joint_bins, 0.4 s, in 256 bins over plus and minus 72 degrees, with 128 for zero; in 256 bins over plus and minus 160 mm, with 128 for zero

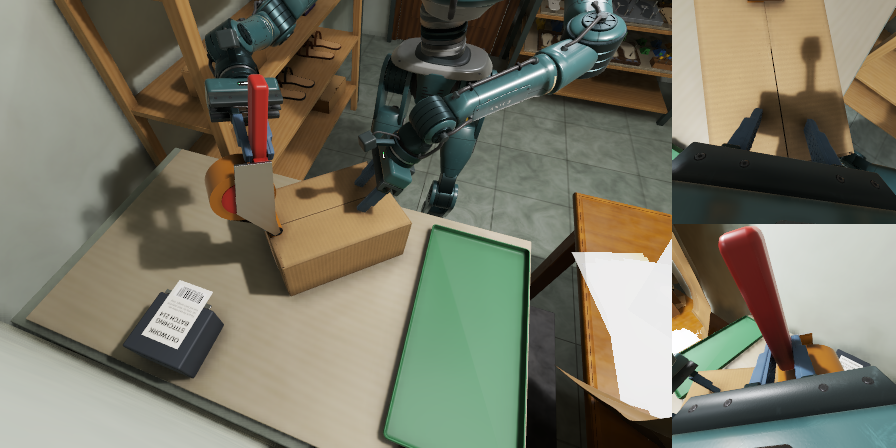R joints 56 35 -35 71 80 -44 -42, 713 -217 334, 76 56 -33, 64 -74 21, 22. L joints 80 6 -97 57 98 -49 -23, 589 -77 152, 18 -48 -86, -94 -35 0, 59. Torso joints 472. Base. Camera 1042 23 682, -55 -20 -81, -32 95 -1

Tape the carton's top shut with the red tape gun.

123 131 125 143 115 134 137 1 128 128 128 128 128 128 128 138 128 128 128 128
